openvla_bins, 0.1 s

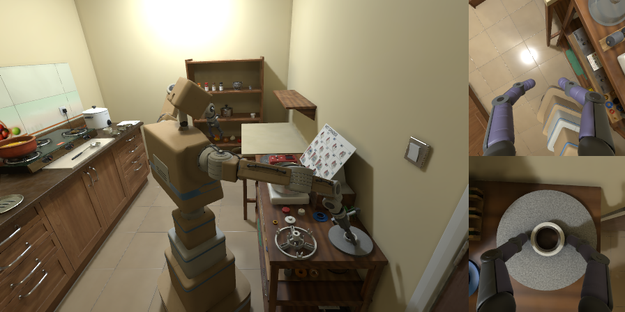R 536 371 1017, 51 78 36, -2 43 -90, 65, tips 0 -41 146, 0 41 147. L -121 -137 1552, 20 71 67, 88 17 -44, 38, tips 0 27 146, 0 -27 146. Base. Camera 822, -4 -90 -43

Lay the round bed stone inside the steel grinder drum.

128 128 128 128 128 128 115 128 130 128 128 126 128 128 128 128 128 128 128 78 128 128 128 128 128 128 128 128 128
